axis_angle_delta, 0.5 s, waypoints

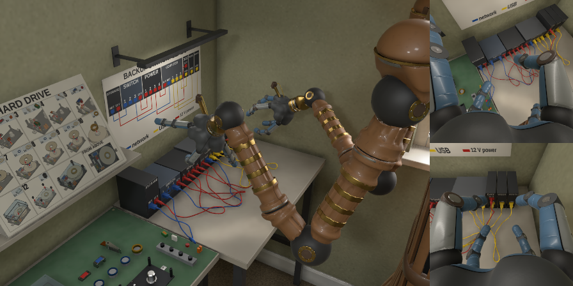R 686 -294 212, 85 -1 -53, -38 -70 -60, 90, tips 0 -55 179, 55 0 179, 0 54 179, -54 0 179. L 675 209 328, 65 -35 -67, 8 -85 52, 80, tips 0 50 179, 145 0 159, 0 -49 179, -146 0 157. Base. Camera -12 1209 1011, 45 -74 -49, -85 -52 0

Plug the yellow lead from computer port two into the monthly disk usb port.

done
